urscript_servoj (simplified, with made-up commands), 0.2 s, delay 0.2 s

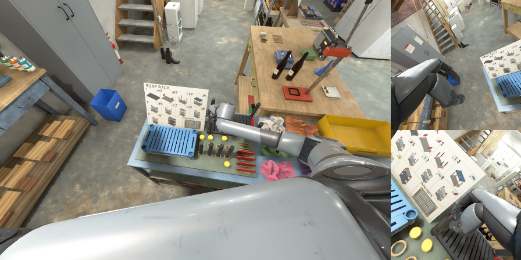R joints 24 47 -58 94 13 -46 65, 583 -189 185, 2 4 -100, 100 4 2, 16, tips 15 28 123, 25 60 125, 6 62 125, -14 43 57. L joints 24 74 25 123 79 -108 31, 467 386 696, 0 0 -100, -100 1 0, 20, tips 17 -21 123, 26 -71 125, 6 -44 75, -13 -40 67. Torso joints 917. Base. Head -10 59. Camera 118 -12 856, 51 -9 -86, -17 -99 0
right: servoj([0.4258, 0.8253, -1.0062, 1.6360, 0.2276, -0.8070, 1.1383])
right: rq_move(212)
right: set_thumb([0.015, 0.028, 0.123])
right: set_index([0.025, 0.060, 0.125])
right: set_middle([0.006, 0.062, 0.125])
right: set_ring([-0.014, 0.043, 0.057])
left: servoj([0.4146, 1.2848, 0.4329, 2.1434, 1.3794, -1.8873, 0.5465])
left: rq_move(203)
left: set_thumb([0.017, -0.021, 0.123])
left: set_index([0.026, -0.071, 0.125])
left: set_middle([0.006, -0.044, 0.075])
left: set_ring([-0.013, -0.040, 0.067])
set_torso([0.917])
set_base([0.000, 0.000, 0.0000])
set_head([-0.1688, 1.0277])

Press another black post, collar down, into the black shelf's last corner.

right: servoj([0.4257, 0.8193, -1.0090, 1.6236, 0.2251, -0.8003, 1.1370])
right: rq_move(197)
right: set_thumb([0.015, 0.025, 0.123])
right: set_index([0.025, 0.063, 0.126])
right: set_middle([0.006, 0.065, 0.125])
right: set_ring([-0.013, 0.042, 0.057])
left: servoj([0.2057, 1.2800, 0.4328, 2.2159, 1.3721, -1.6878, 0.4717])
left: rq_move(202)
set_base([0.000, 0.000, -0.0001])
set_head([-0.1660, 1.0262])
